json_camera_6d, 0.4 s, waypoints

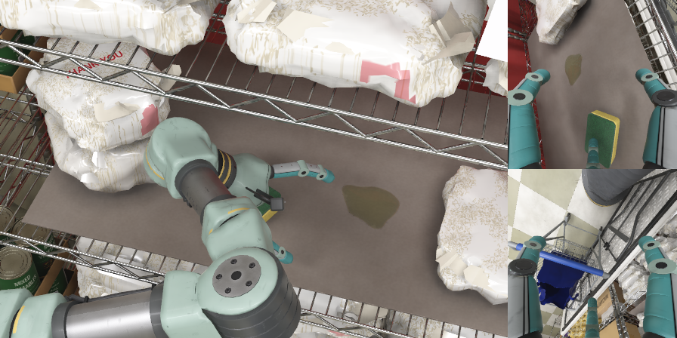R -10 373 802, 0 66 75, 29 -72 63, 142, tips 0 -82 147, 71 41 147, -71 41 147. L 53 57 1276, 65 33 68, -9 93 -36, 142, tips 0 77 147, 65 -38 147, -85 -47 138. Camera 1080, 0 -66 -75
{"right": {"position": [-0.010, 0.373, 0.802], "rotation": [-0.957, -0.218, 0.190, 0.290, -0.719, 0.631], "gripper": 0.142, "thumb": [0.000, -0.082, 0.147], "index": [0.071, 0.041, 0.147], "middle": [-0.071, 0.041, 0.147]}, "left": {"position": [0.053, 0.057, 1.276], "rotation": [0.750, -0.171, -0.639, -0.095, 0.928, -0.359], "gripper": 0.142, "thumb": [0.000, 0.077, 0.147], "index": [0.065, -0.038, 0.147], "middle": [-0.085, -0.047, 0.138]}}

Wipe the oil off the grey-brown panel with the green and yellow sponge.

{"right": {"position": [-0.010, 0.374, 0.801], "rotation": [-0.957, -0.219, 0.192, 0.291, -0.721, 0.629], "gripper": 0.142, "thumb": [0.000, -0.082, 0.147], "index": [0.071, 0.041, 0.147], "middle": [-0.071, 0.041, 0.147]}, "left": {"position": [0.034, 0.048, 1.259], "rotation": [0.683, -0.706, -0.189, 0.438, 0.603, -0.667], "gripper": 0.137, "thumb": [0.000, 0.076, 0.147], "index": [0.066, -0.038, 0.147], "middle": [-0.067, -0.039, 0.146]}}
